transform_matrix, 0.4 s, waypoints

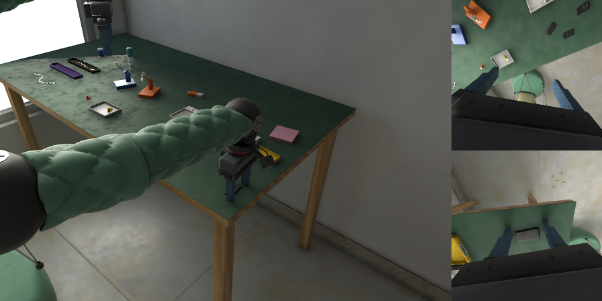R 911 -229 772, 0 0 -100, -72 -69 0, 62. L 619 170 1033, 0 0 -100, 0 -100 0, 110. Camera 719 -876 1358, 19 80 -57, 97 -22 2
right matrix: 0.694 -0.720 0.002 0.911 -0.720 -0.694 0.001 -0.229 0.001 -0.002 -1.000 0.772; gripper: 0.062
left matrix: 1.000 0.000 -0.002 0.619 0.000 -1.000 0.001 0.170 -0.002 -0.001 -1.000 1.033; gripper: 0.110

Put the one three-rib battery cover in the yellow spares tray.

right matrix: 0.694 -0.720 0.003 0.911 -0.720 -0.694 0.001 -0.229 0.001 -0.002 -1.000 0.772; gripper: 0.045
left matrix: 1.000 0.000 -0.001 0.619 0.000 -1.000 0.001 0.169 -0.001 -0.001 -1.000 1.033
